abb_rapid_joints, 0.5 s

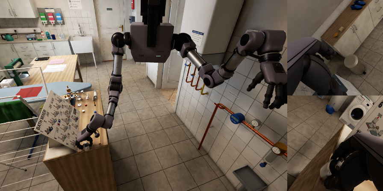R joints 14 6 64 -32 -67 79, 500 -415 30, 0 0 -100, 34 -94 0, 39, tips 15 19 125, 23 72 125, 5 73 125, -11 40 66, -27 38 59. L joints 57 26 95 27 -115 3, 593 425 530, 0 0 -100, -100 0 0, 96, tips 15 12 123, 26 -105 124, 5 -106 125, -16 -106 122, -40 -102 103. Torso joints 765. Base. Camera 1051 -40 831, -83 0 -57, -2 100 3
T_ROB_R: MoveAbsJ [13.6,5.6,64.5,-31.5,-67.3,79.2], vmax, fine, tool0;
T_ROB_R: g_MoveTo 39.0;
T_ROB_R: Set_thumb [15.3,18.7,124.5];
T_ROB_R: Set_index [22.8,72.3,125.2];
T_ROB_R: Set_middle [5.0,73.2,125.3];
T_ROB_R: Set_ring [-11.3,39.9,66.0];
T_ROB_R: Set_little [-27.1,37.7,59.5];
T_ROB_L: MoveAbsJ [56.9,26.4,95.2,27.4,-114.5,2.5], vmax, fine, tool0;
T_ROB_L: g_MoveTo 96.0;
T_ROB_L: Set_thumb [15.0,12.0,123.1];
T_ROB_L: Set_index [25.9,-105.4,124.4];
T_ROB_L: Set_middle [5.0,-106.2,125.3];
T_ROB_L: Set_ring [-16.1,-106.3,121.7];
T_ROB_L: Set_little [-39.7,-102.0,103.2];
Set_torso [764.6];
Set_base [0.0,0.0,0.0];

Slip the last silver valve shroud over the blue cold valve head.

T_ROB_R: MoveAbsJ [13.3,5.7,66.7,-31.0,-68.9,78.1], vmax, fine, tool0;
T_ROB_R: g_MoveTo 22.6;
T_ROB_R: Set_thumb [16.0,31.2,122.5];
T_ROB_R: Set_index [22.8,66.4,124.4];
T_ROB_R: Set_middle [5.0,66.2,123.3];
T_ROB_R: Set_ring [-11.4,40.5,61.4];
T_ROB_R: Set_little [-27.1,37.7,56.2];
T_ROB_L: Set_thumb [15.0,11.9,123.1];
Set_base [-0.1,0.0,0.0];
